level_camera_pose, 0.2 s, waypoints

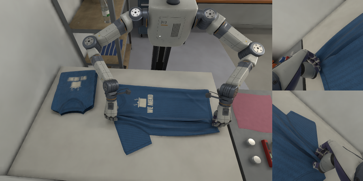R -152 825 331, 0 100 -1, -7 -1 -100, 17, tips 14 28 124, 21 62 126, 4 58 125, -12 57 122, -28 64 110. L 464 825 290, -1 100 -1, 8 1 100, 0, tips 19 -50 118, 23 -62 125, 5 -58 125, -12 -54 122, -28 -57 109. Base. Camera 1641, -2 84 54, 100 2 0
R462706333500600499493499400017t500500500i500500500m500500500r500500500l500500500 L616706322499600499508501600000t500500500i500500500m500500500r500500500l500500500 B500500500

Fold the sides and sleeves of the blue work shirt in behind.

R462708334500600500493500400009t501504500i500494500m500495500r500494500l500494500 L616708323500600500508500600000t501480488i497523491m500511495l500501500
